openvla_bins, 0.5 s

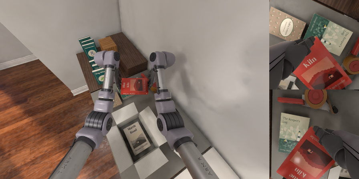R 39 -77 689, -90 23 38, 44 47 76, 29, tips 56 104 75, 30 143 97, 5 153 102, -20 144 98, -44 120 88. L -40 -78 688, 89 25 38, 46 -47 -76, 30, tips 56 -104 74, 30 -144 97, 5 -153 102, -20 -144 97, -44 -123 85. Base. Head 0 58. Camera 837, 0 -53 -85

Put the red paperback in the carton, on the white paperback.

128 128 128 128 128 128 39 128 128 128 128 129 127 128 128 128 128 128 128 128 128 128 128 128 128 128 128 128 40 128 128 128 128 129 129 128 128 128 128 128 128 128 128 128 124 136 124 128 128
